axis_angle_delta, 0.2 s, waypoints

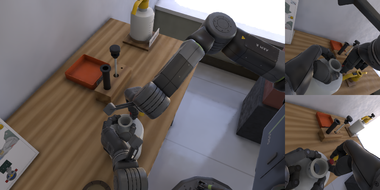R 492 34 192, 0 -1 -100, 70 -71 1, 8, tips 14 30 125, 16 63 125, 7 44 66, -9 41 59, -22 40 53. L 489 87 200, 6 -91 -42, -100 -7 0, 37, tips 15 -21 124, 24 -72 125, 5 -74 125, -10 -43 56, -22 -42 51. Base. Camera 299 421 821, 24 -58 -78, -89 -45 6

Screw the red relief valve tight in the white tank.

right position: 0.0 -0.1 0.1; rotation: 0.01 0.00 1.00 54.7; gripper: 1.0; thumb: 0.1 -0.2 0.0; index: -0.1 0.1 0.0; middle: 0.0 0.1 -0.1; ring: 0.0 0.0 0.0; little: 0.1 0.0 0.0
left position: 0.0 -0.1 0.0; rotation: 0.76 0.32 -0.56 0.2; gripper: 2.3; thumb: 0.3 -3.6 -1.2; index: -0.3 1.8 -0.5; middle: 0.0 1.8 -0.7; ring: 0.0 0.1 0.0; little: 0.1 0.0 0.1
base: 0.0 0.0 0.0
